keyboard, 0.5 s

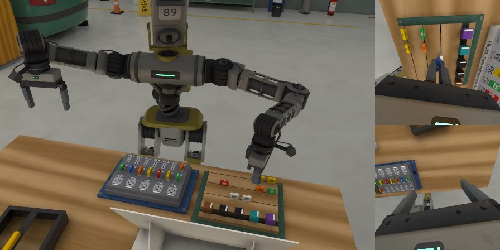R -442 475 835, 0 100 0, -99 0 12, 110. L 238 679 721, 0 100 0, -48 0 -88, 8. Base. Camera 790, 1 55 84, 100 -1 0

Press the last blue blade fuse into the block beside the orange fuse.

L> a117 r2 w55 e31 x8
